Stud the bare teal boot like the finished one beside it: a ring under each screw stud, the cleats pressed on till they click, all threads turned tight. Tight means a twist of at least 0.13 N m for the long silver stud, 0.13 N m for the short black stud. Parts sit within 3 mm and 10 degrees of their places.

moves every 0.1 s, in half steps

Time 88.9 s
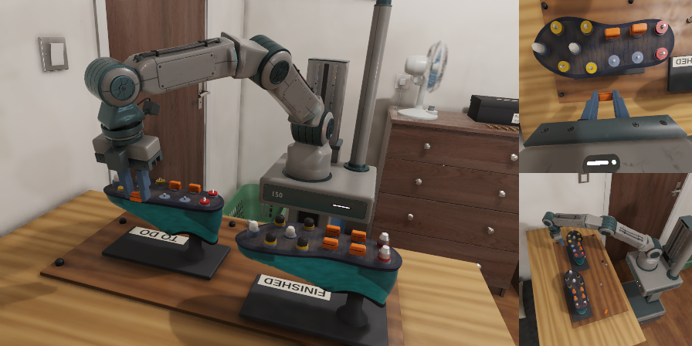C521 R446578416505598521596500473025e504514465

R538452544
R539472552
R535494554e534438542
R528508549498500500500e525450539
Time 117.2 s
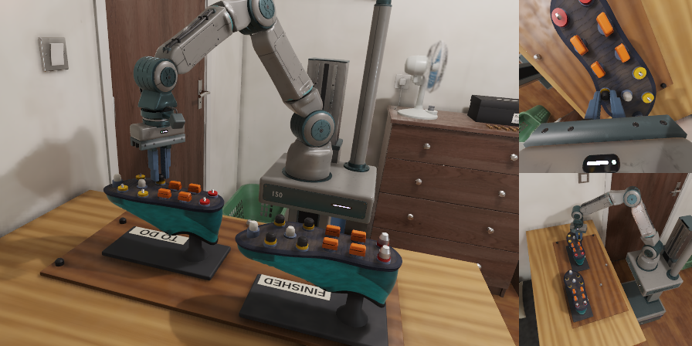C521 R448582447500600500423500436016e496487512

R500500500500616500500
R500500500500616502500
R500500500500618502500
R500500500500618500500
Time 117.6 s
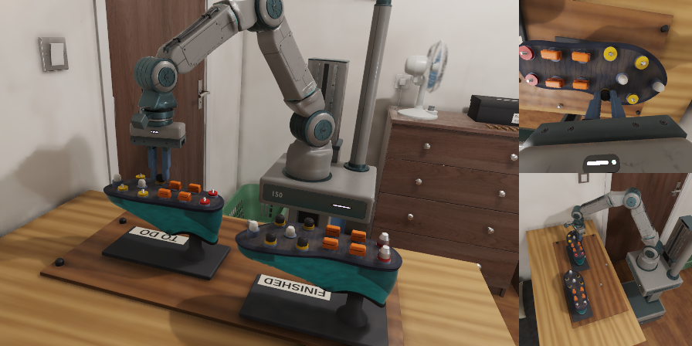C521 R448582447500600499402500518016e500485508

R500500500502616500500
R500500500502616500500
R500500500500618502500
R500500500500618502500
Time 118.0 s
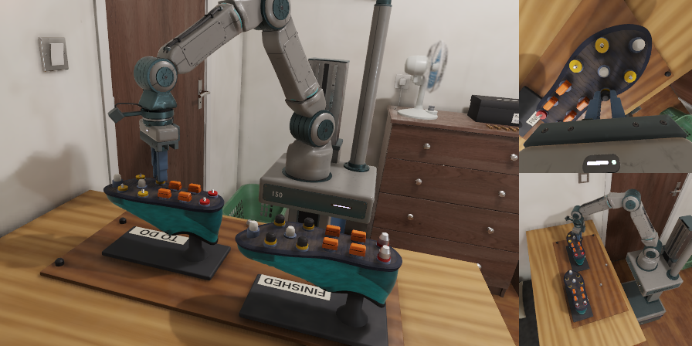C521 R448582447500600499450501587016e504485503

R500500500502616500500e512502486
R500500500502616500500
R500500500502618500500
R500500500502618500500
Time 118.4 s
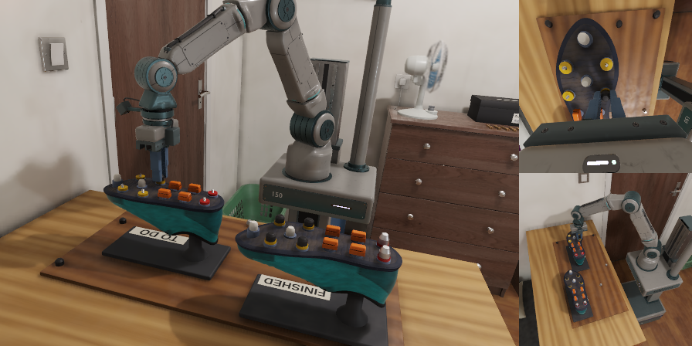C521 R448582447500600500535500594016e508485500

R500500500502616500500
R500500500502616500500
R500500500502618500500
R500500500502618500500
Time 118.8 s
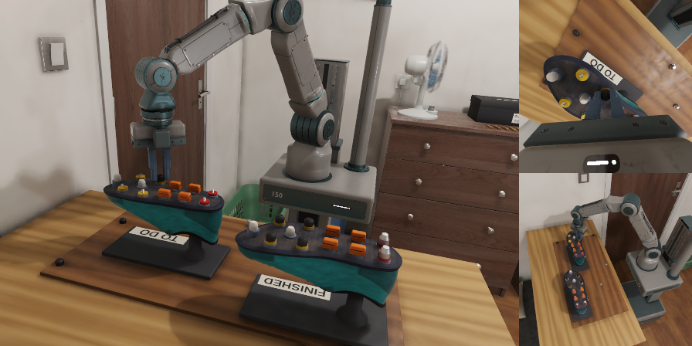C521 R448582447500600500594500534016e511485495

R500500500500608500500
R500500500500568500500
R500500500500518500510
R500500500500454500508
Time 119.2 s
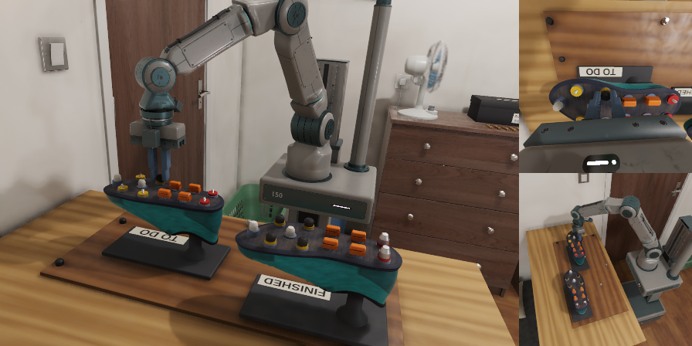C521 R448582447500600500599500484024e513486492

R500500502500404500500
R498500502500384500500e481494525
R500500500500380500500
R500500500500380500500
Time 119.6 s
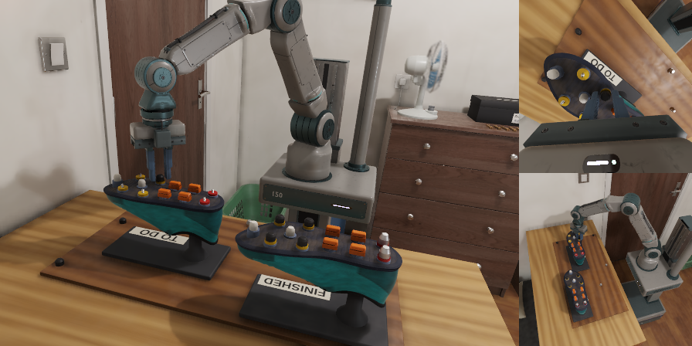C521 R448582447500600500581500559024e510485497

R500500500500380500500
R500500500498380500500
R500500500498378498500
R500500500500378500500
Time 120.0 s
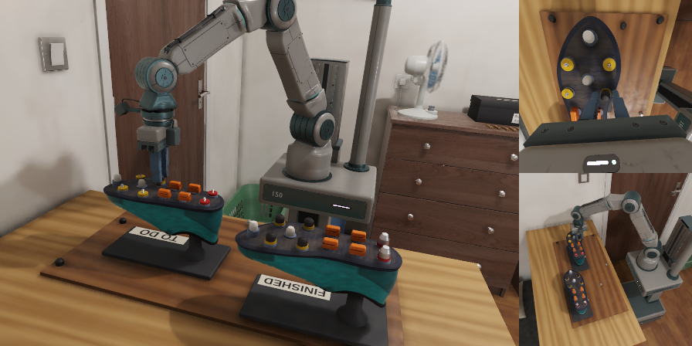C521 R448582447500600500516500599024e507485501

R500500500500380500500
R500500500500380500500e479502523
R500500500500380500500
R498500500500380500500
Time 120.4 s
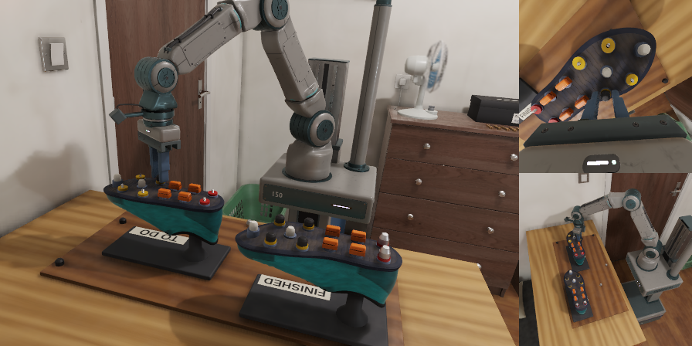C521 R448582447500600500425500566024e503485505

R500500500500380498500
R500500500500380498500
R500500502500380500500
R500500500500380500500
